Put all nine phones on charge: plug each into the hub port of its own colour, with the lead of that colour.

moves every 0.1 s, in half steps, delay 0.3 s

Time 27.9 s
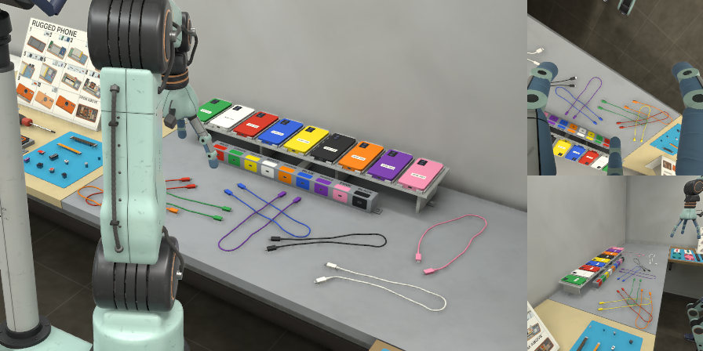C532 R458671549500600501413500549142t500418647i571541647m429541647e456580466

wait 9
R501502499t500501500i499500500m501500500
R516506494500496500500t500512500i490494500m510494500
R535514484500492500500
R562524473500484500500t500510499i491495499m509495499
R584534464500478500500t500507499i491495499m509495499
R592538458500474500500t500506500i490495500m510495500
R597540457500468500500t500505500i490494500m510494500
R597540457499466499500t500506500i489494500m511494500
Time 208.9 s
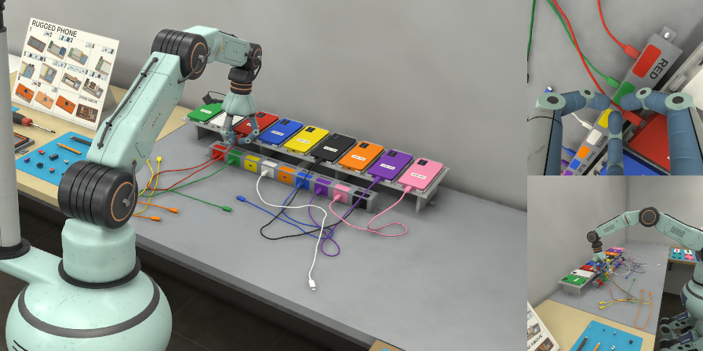C532 R481736673488598483556521580015t500485633i513508632m487508633e454645610

Rt500505500i495497500m501500500
Rt500505500i495498500
Rt500501499i497500498m503499498
Rt500501498i497499497m505497497
R501500501m505497497
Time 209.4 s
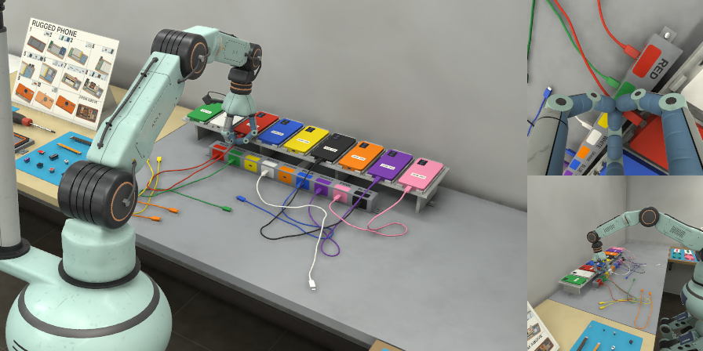C532 R481736673488598483556521580002t500493633i509504633m491505634e454644610

Rt500503498i496498497m505497497
R501498501
R501494501
R500492503
R500492503
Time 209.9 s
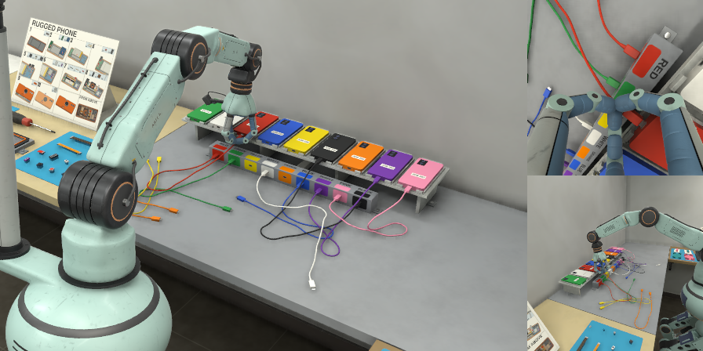C532 R481736673488598483555521580001t500493632i508503633m492504633e454645610

R501492501
R503494503
R503496503
hold
hold
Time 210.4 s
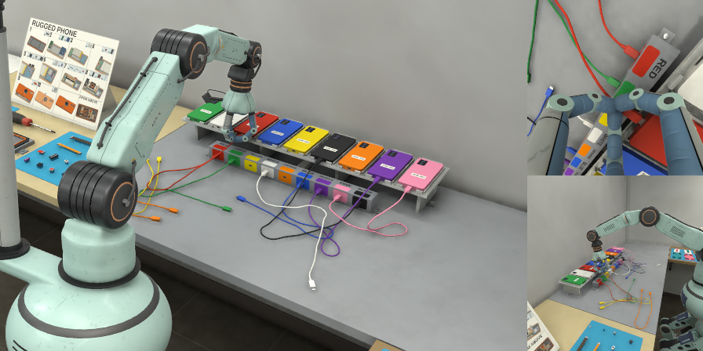C532 R481734673488598483555521580000t500493633i509502633m492504633e454644610

R501500501t500502499i496501498
hold
R503500500
R510500493
R523502484
R540504466500498500500m504498498
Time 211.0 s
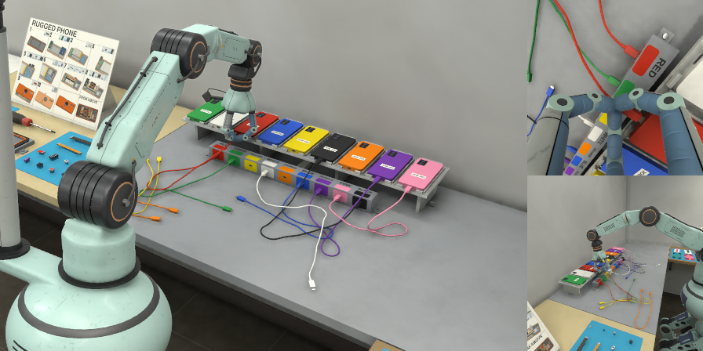C532 R481733673488598483555521580000t500493633i509502633m492504633e454644610

R554506453
R560504447500498500500
R560504447
R560504447501498499500
R560504447i497499498
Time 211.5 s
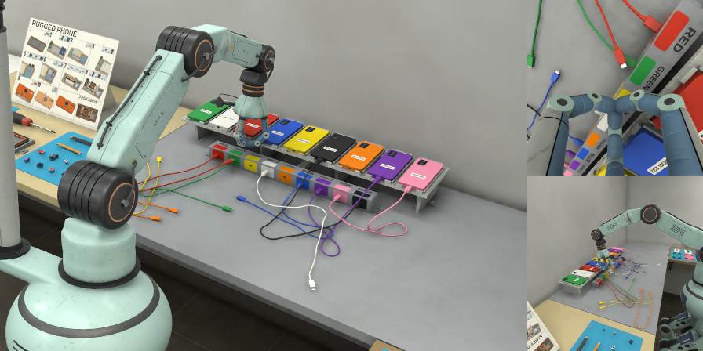C532 R491734665488598483555521581000t500493633i508504633m493504633e458641606

R559504449500498500500
R559506449500496500500
R562506446
R562504449
R563506447499498499500
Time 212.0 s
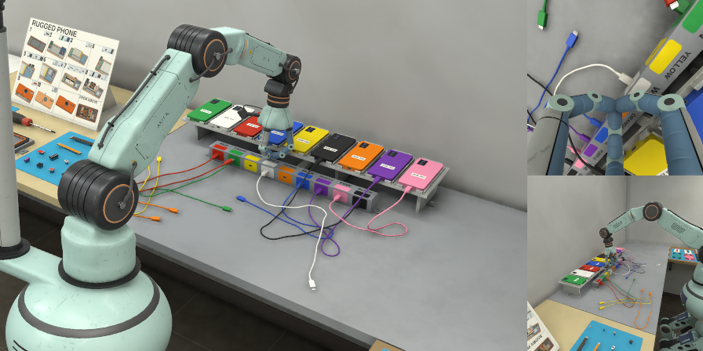C532 R508735650488598484553520582000t500493633i507504633m493504633e465638599

R560506447
R559504449501498499500i497498498
R560504447501498499500t500505497i494497496m507496495
R562504446500498500500t500510493i487493490m512492489
R563506447500498500500t500512491i484491486m515491486
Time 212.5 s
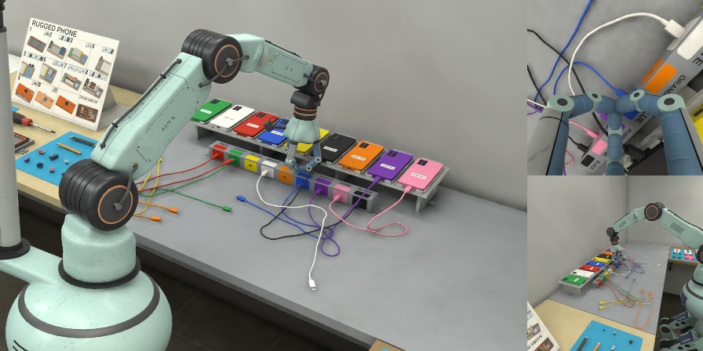C532 R525737636489598483551520583000t500493633i507504633m493504633e473639593

R560506450501498499500t500512491i484491486m516490485
R560506447501496499500t500512491i484491486
R560504447i484490485m516490485
R562506449t500513490i483490484m517489484
R562504449499498499500
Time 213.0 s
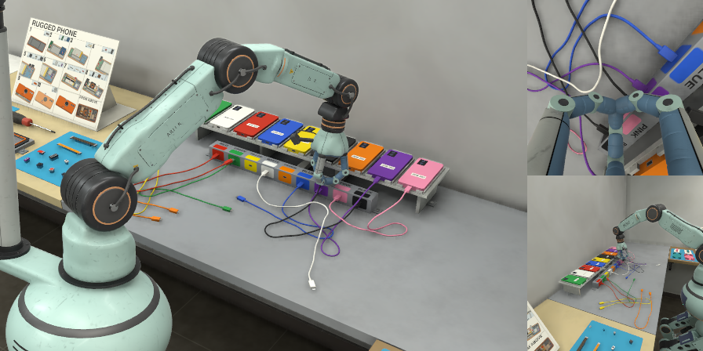C532 R540738623490598484550519585000t500495632i506504632m494504632e481642586

R560506447
R562506449501498499500t500511492i485491487m515490486
R556506451501498499500
R537506463501498499500t500513490i483490484m517489484
R509506483500496500500
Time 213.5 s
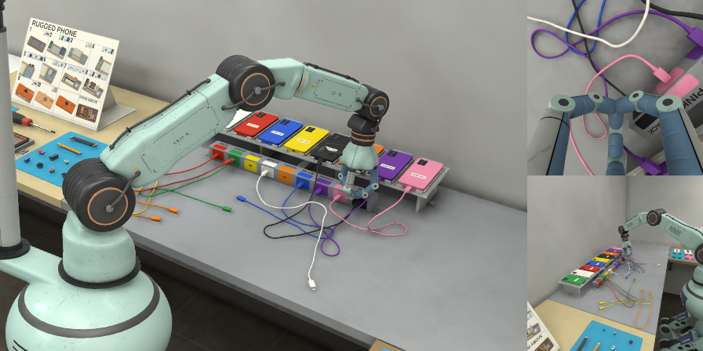C532 R557739608490598484548519586000t500495632i506504632m495504632e491649580

R474506513
R445506537
R432504547500498497500t500509493i487493489m513492488
R433504545i487492489m512492489
R432504544500498500500t500513490i483490484m517489484
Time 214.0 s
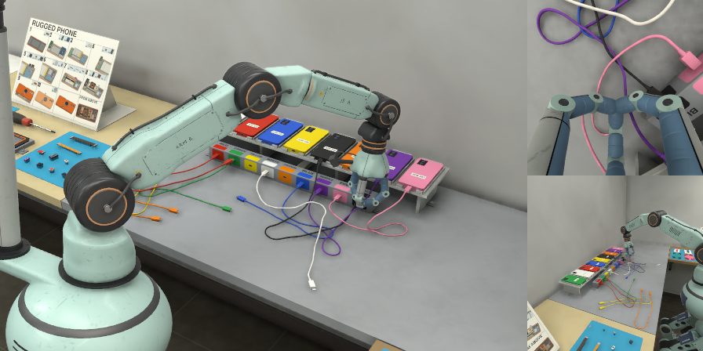C532 R561741603491598485546518587000t500495632i506504632m495504632e494651577

R432504547501498501500
R432504547501498501500
R433504545501498501500
R435504544500498500500
R435504544500498500500
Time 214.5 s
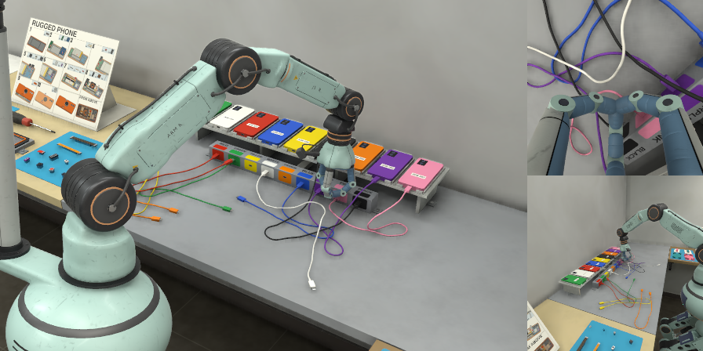C532 R542743616492599485544517588000t500495632i506504632m495504632e483641583

R435506544
R435504544501498501500
R433504545501496501500
R433506545
R433506545500498500500
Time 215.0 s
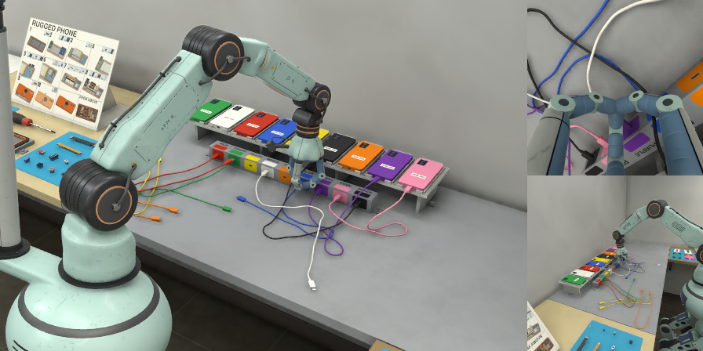C532 R524744628493599485543517589000t500495632i506504632m495504632e474636589

R435504544
R435504544501498499500
R435506544
R433504545501496501500
R433504545
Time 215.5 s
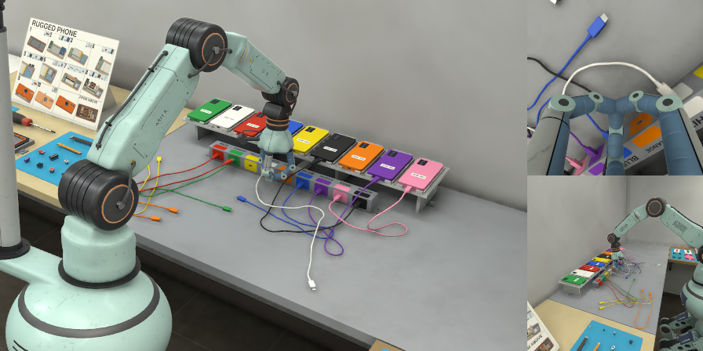C532 R506745641493599485541516590000t500495632i506504632m495504632e465633595

R435506544
R433506545500498500500t500509493i487493489m512492488
R433506545t500504496i493496494m507495493
R433504545503498500500t500500499i498500498m502499498
R436504546503498500500i499500499m501500499
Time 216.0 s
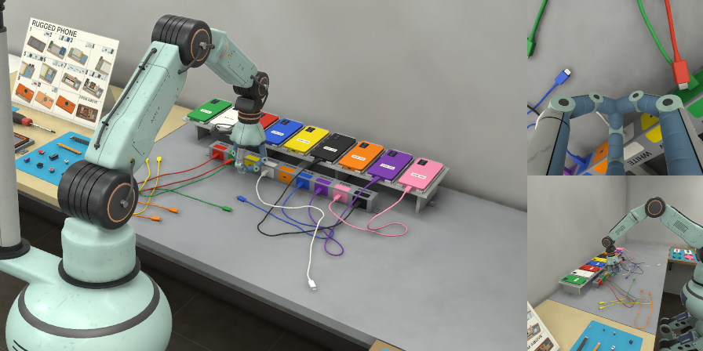C532 R487747653494599486539516591000t500495632i506504632m495504632e457633600

R435504544500498500500t500500499
R435506544500496500500t500501499m502499498
R435506544
R433504545
R433504545501498501500
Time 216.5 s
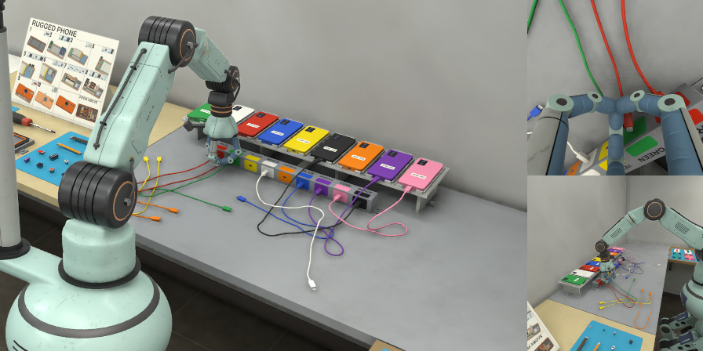C532 R468748666495599486536515592000t500493632i507505632m493505633e448636607

R433506545
R436506546500498500500
R442512543501498499500
R450518538503498500500m503498498
R474520524501498501500
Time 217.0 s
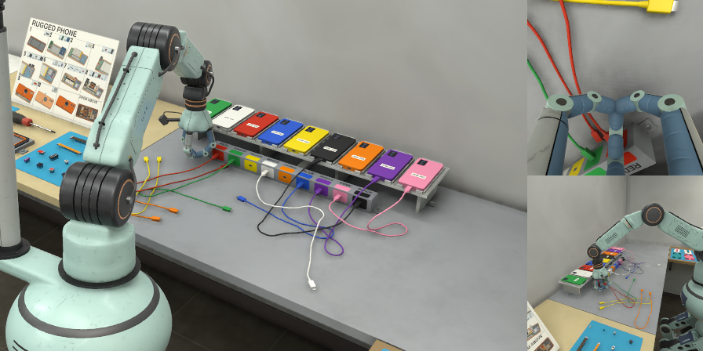C532 R450749678495599486535515593000t500493632i507505632m493505632e440641613

R494520511
R503512503t500497500i502501499m498501499
Rt500488502i509505500m491505500
Rt500484502i513508501m486508501
Rt500485501i512507501m488507501
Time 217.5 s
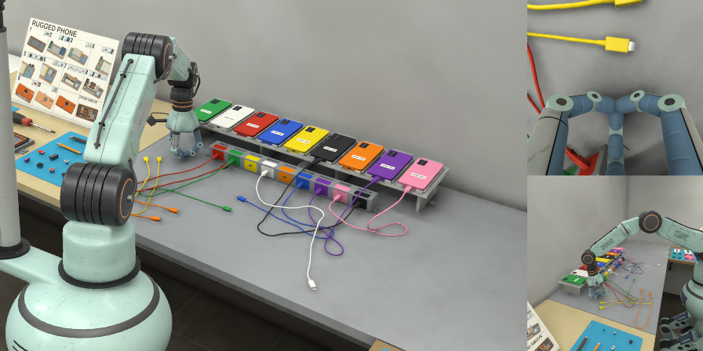C532 R442754685495599486533514593000t500493632i507505632m493505632e435649619

R500500500t500492500
Rt500497499m497501500
Rt500500499i501500500
R500498500
R497490500t500501500
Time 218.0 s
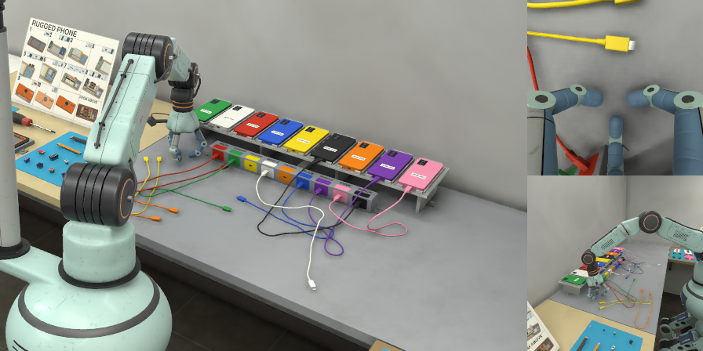C532 R442754685495599487533514593032t500475633i520512633m480513633e435649619

R497478500501500499500t500506500i496497500m504497500
R514450501514500495500t500505500
R531428501526500490500t500504500i496498500m505497500
R524446500520500492500t500503500i496498500m504498500
Rt500503500i496498500m503498500
Rt500499500i499500500m501499499
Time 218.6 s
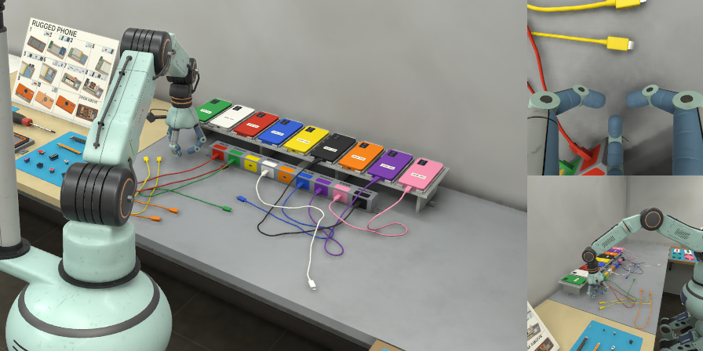C532 R442751686496599489533512594028t500479632i519511633m481511633e435643616

R501502501t500502498i496498497m505497497
R503498497t500499500i499500500m501500500
R515494489500496500500t500502499i497498498m503498498
R533490477500492500500t500504498i495497497m505497497
R563482459500486500500t500505498i494496496m506496496
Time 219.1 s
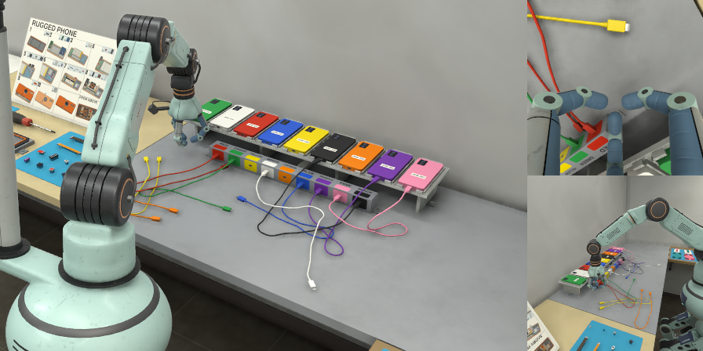C532 R446742686500600500533500594019t500482632i515509633m486508632e435636611

R583474443500478500500t500498502i502501502m497502502
R593470436500474500500t500498503
R595470434499470501500t500498502
R593472436499468501500
R593472436499468499500
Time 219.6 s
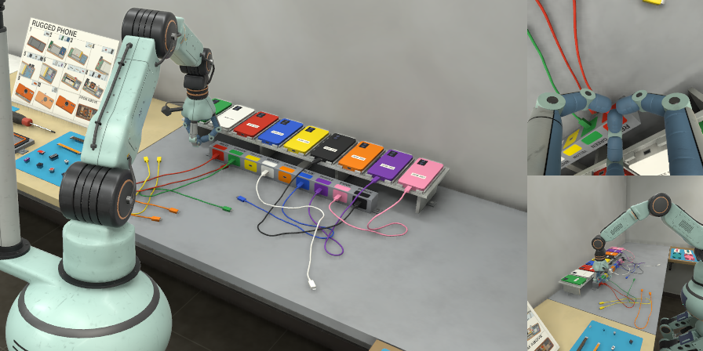C532 R458738678500600501523500597007t500486630i509505629m492505629e440630605

R592472437499468499500
R592476437500468500500
R596482436500468500500
R596490436499468499500
R596494436499468499500
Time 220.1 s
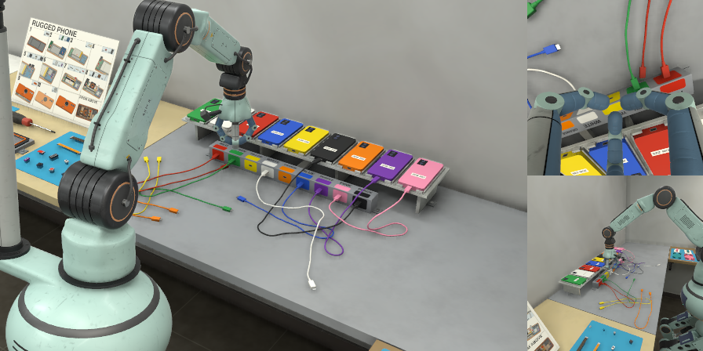C532 R485730660500600500493500600016t500484632i513508632m486508632e450622594

R595498434500468500500
R595500434500468500500
R596500436499468499500
R596502436499468499500
R596500436501470499500
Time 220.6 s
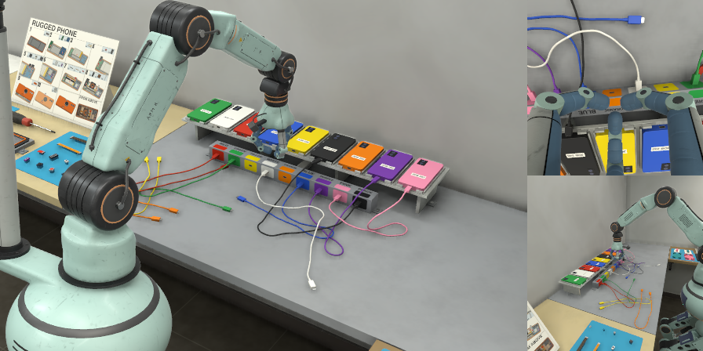C532 R511727641499600500463499593016t500484632i513508632m486508632e460621586

R596500436501470499500
R595500434499468499500
R595502434499468499500
R597502435501468499500
R595508437501468499500
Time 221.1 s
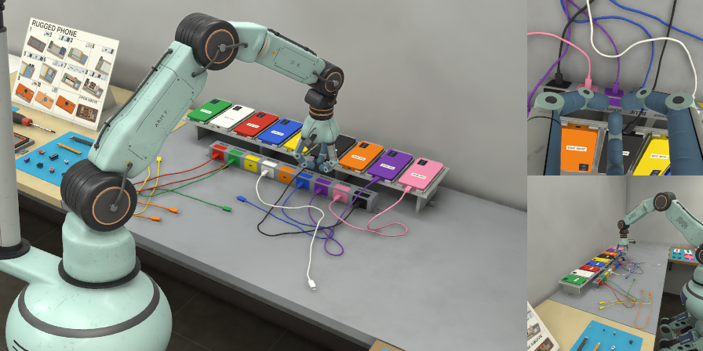C532 R539727623499600500437499578016t500484632i513508632m486508632e473627579

R590520439499468499500
R576548449499468499500
R554568464500472497500
R531562477500480497500
R513540491500488500500
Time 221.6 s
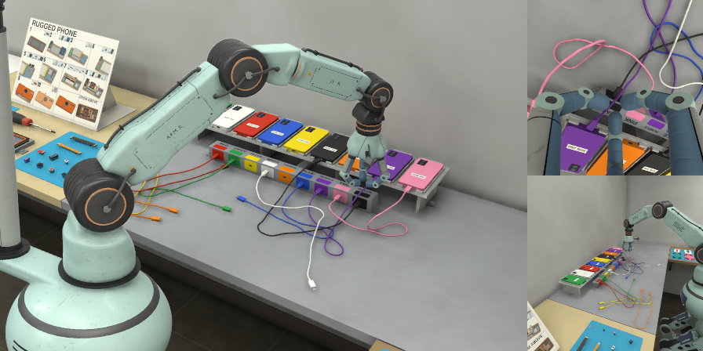C532 R565729605499600500416499555016t500484632i513508632m486508632e489639573

R504518499500494500500
hold
R500500500
hold
R499496499
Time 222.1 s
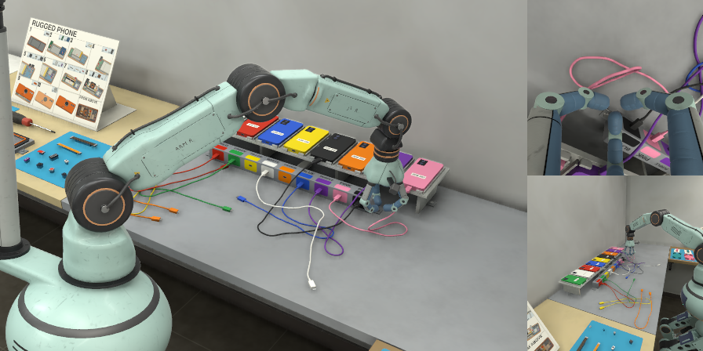C532 R573742599499600500408499540016t500484632i513508632m486508632e496650571

R497474497
R495448494
R493432490
R495430491t500501500
R496456498500508500500
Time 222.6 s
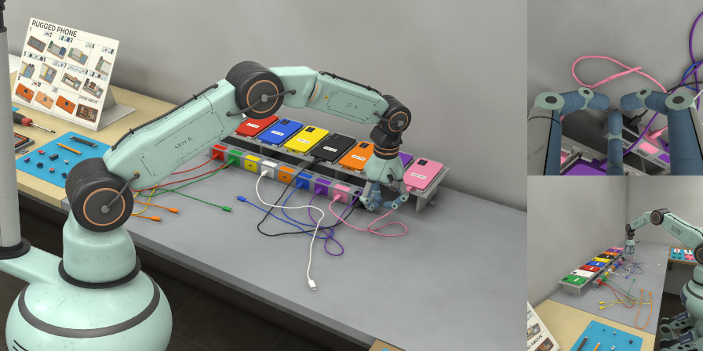C532 R572738599500600500408500540016t500484632i513508632m486508632e495648571

R495484507499518501500
R494496517496532501500
R493498522496546501500
R495496524496560501500
R495498524494566500500
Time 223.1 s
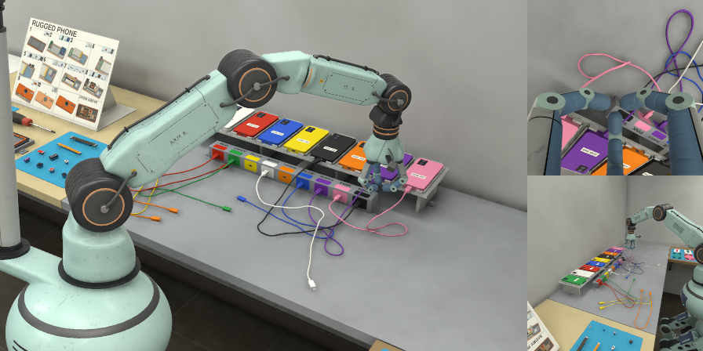C532 R571726598500600499413500549015t500485632i513508632m486508632e492641569

R495500527493570501500
R497500527493570501500
R499502525493570498500
R499504525492572497500
R499506525492572497500
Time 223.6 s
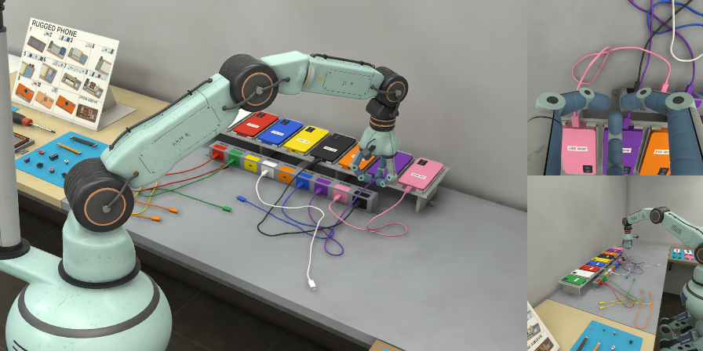C532 R569725605497600495455503589015t500485632i513508632m486508632e493646573

R500508524492570497500
R502508523492568497500
R501508521492564497500
R501506516494546497500
R501504510497528497500
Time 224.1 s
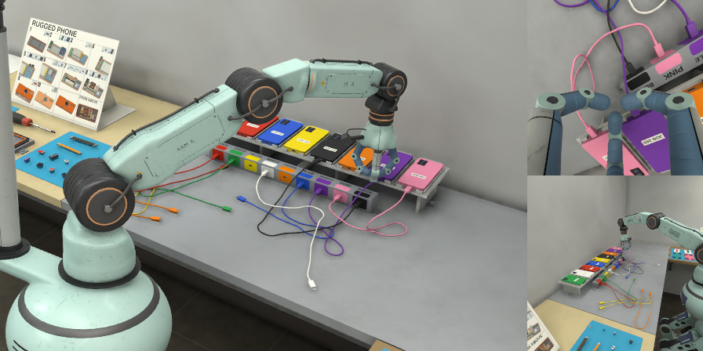C532 R569726612495599490521511597015t500485632i513508632m486508632e495655578

R500502503499514499500
R500502500
hold
hold
R499508501499502501500
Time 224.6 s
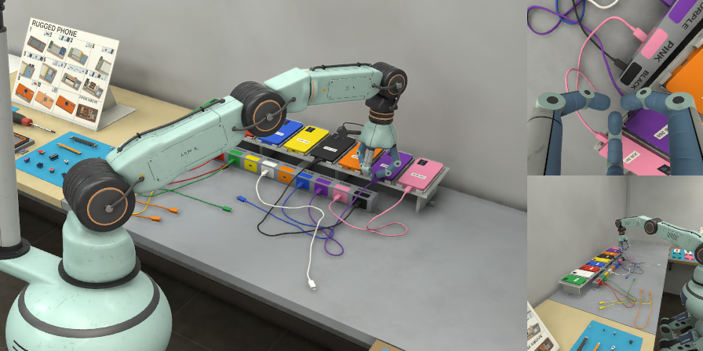C532 R569728615494599488550513585015t500485632i513508632m486508632e497664580

R497518500499504501500
R496528501496508504500
R497528503494510505500
R500524503496508501500
R500514500497504500500e504538502
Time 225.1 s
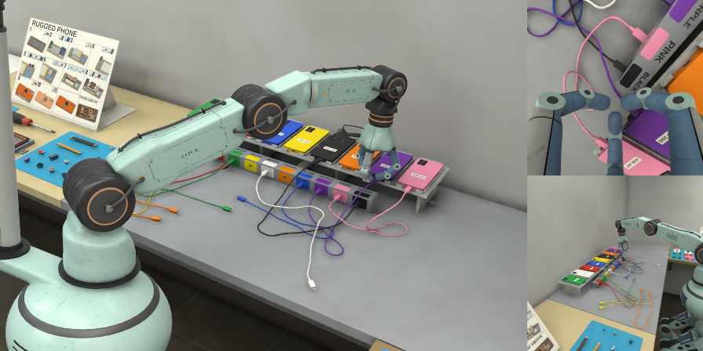C532 R569730615492599487552515584015t500485632i513508632m486508632e497666581

Re506540500
R500506500
hold
hold
Rt500505500i496498500m504498500
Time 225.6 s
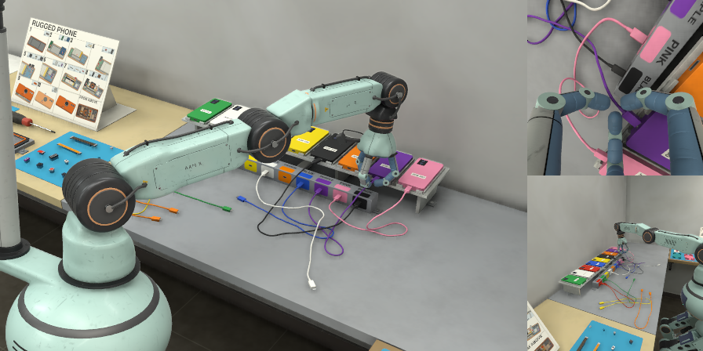C532 R568734615490598485556518581015t500485632i513508632m486508632e499681581

hold
Ri496498500m504498500
Rt500504500i496497500m504497500
Rt500504500i496497500m504497500
Rt500505500i501500500m505498500
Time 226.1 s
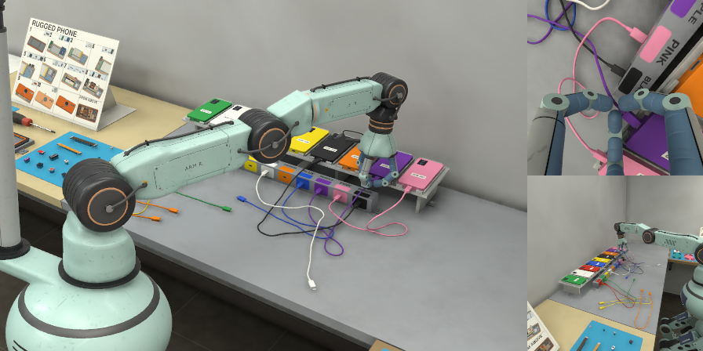C532 R568735615490598485556518581008t500489632i511506632m489507633e499681581

Rt500505499i501500499m505498499
Rt500506499m501500499
Rt500506499
Rm501499499
Rt500506495i493496496m509495494
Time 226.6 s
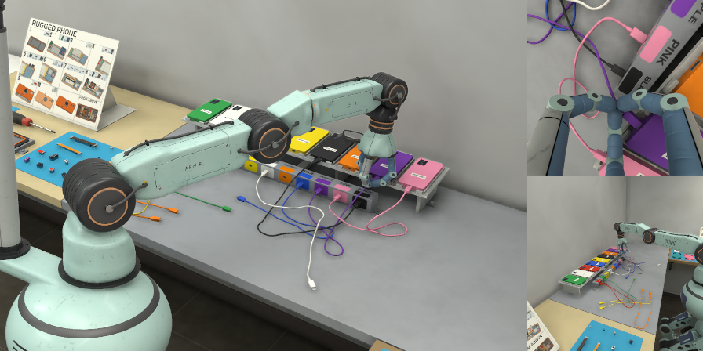C532 R568735615490598485556518581002t500493634i510506633m493504634e499681581

Rt500511490i487492490m515491488
Rt500514487i483490486m519489484
Rt500511490i487493490m515491488
Rt500509493i490495494m511493492e499486501
Rt500506495i494497496m508495495
R500498500t500505496i495498497m506496496e501510499
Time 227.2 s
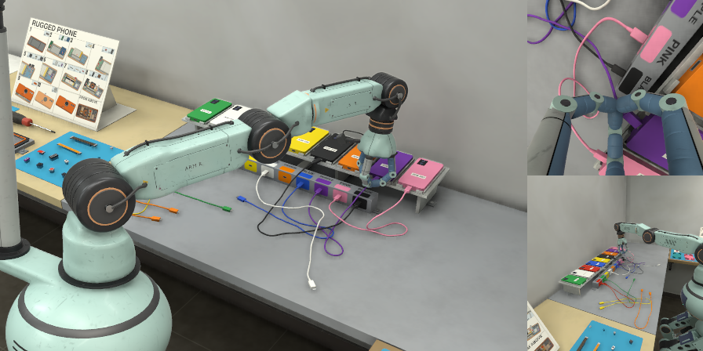C532 R568735615490598485556518581000t500495634i508505632m493504633e499681581

Re501516499
hold
hold
hold
R500502500e503514500
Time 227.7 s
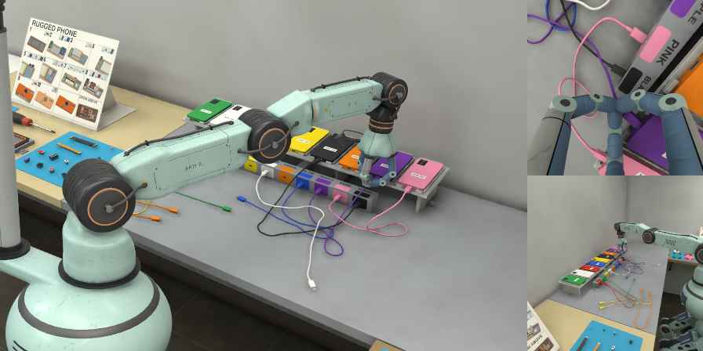C532 R568735615490598485556518581000t500495634i509505632m493504633e499681581

Re504528499
R500502500e507528499
R500502500e506514500
R501500501e504500502
Re503498503
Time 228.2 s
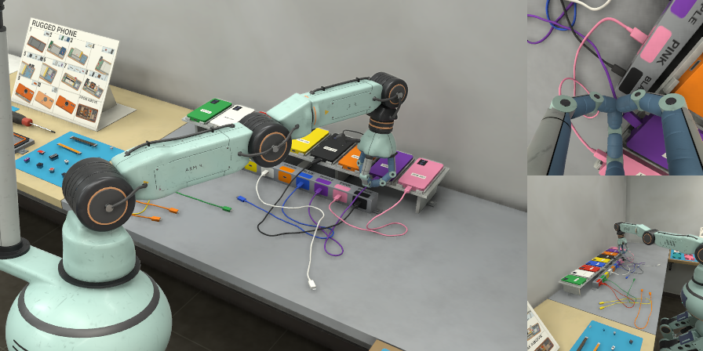C532 R568735615490598485556518581000t500495634i509505632m493504633e500684581

hold
Ri495498497
hold
hold
R501498501
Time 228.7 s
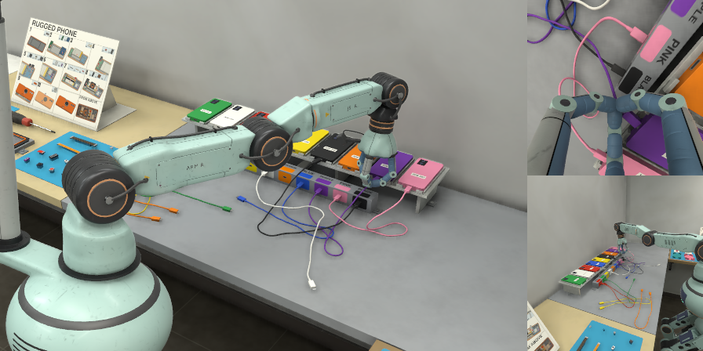C532 R568735615490598485556518581000t500495634i509504632m493503633e500686581

R504498502503500500500
hold
R504500502501500499500
R506500503501500499500
R505500506
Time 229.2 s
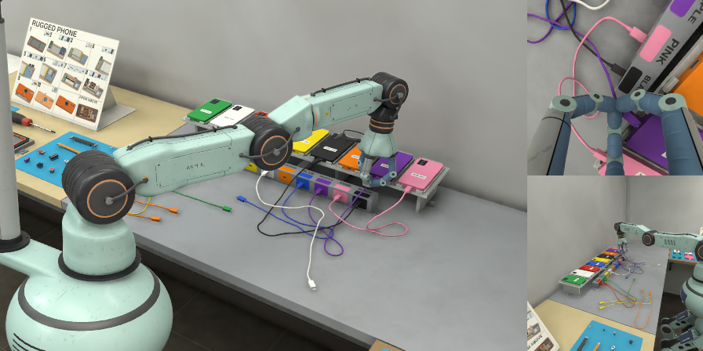C532 R569735615490598485556518581000t500494635i509504632m493503633e500685581

Re498444504
R500498506m507498496e494438505
Rt500508494i494499496m508497495
Rt500507495i495499497m507498496
hold
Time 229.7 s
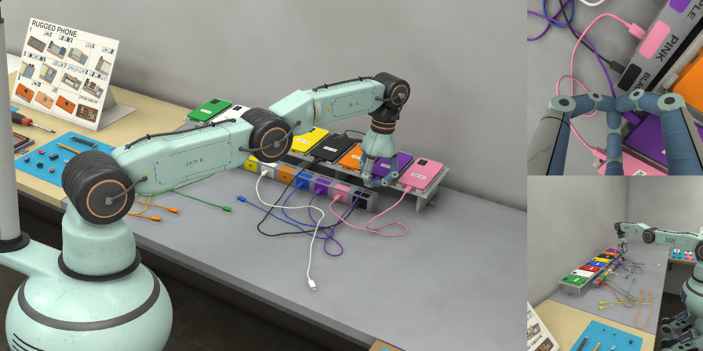C532 R569735615490599486556517581000t500493635i508503632m493502633e500679581

hold
hold
hold
hold
hold
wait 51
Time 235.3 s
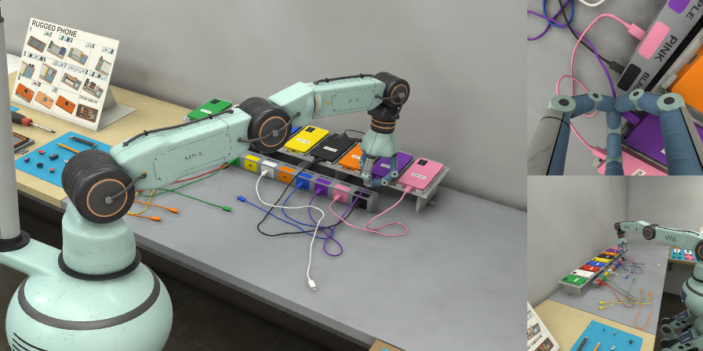C532 R569734615490599486556517581000t500493635i508503632m493502633e500674582

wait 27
R503500503509500495500
R503500500515500489500
R500494500512500489500
R503498503506500495500
R504500504
hold
hold
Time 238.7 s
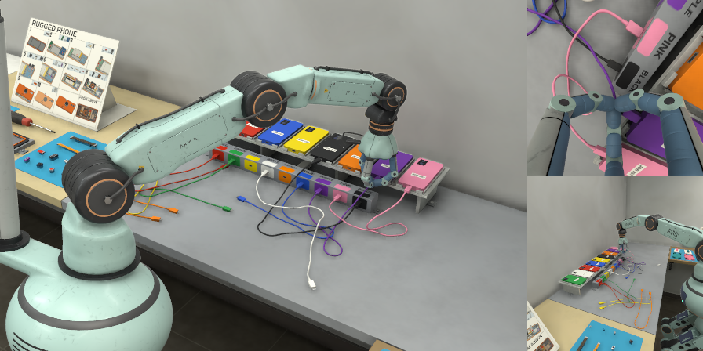C532 R570734615496600493557508582000t500493635i508503633m493502633e497657580

R503498506
R504498507
R504500507
hold
hold
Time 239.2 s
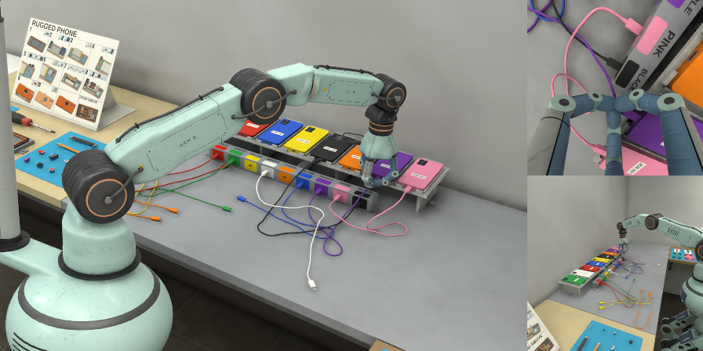C532 R570734615496600494557507582000t500493635i508503633m493502633e497656580

R500500503
R497500500
Rt500504496i497501498m504500497
Rt500497497i501503499m498503498
R501500501t500493498i504504500m495505499
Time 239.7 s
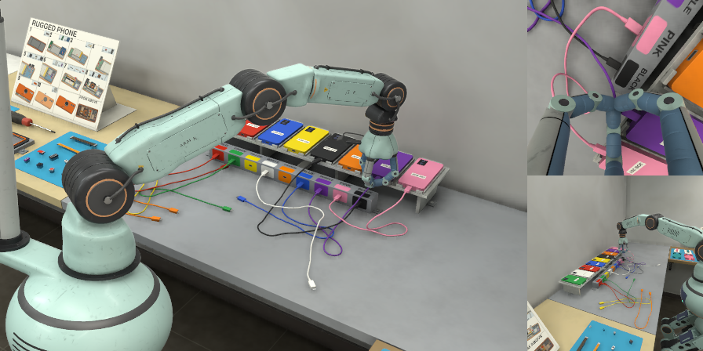C532 R570734615496600494557507582000t500493635i508502632m493502633e497656580

Rt500493499m494505500
Rt500495500i504504501m496503501
hold
Ri503503501
Ri502503501
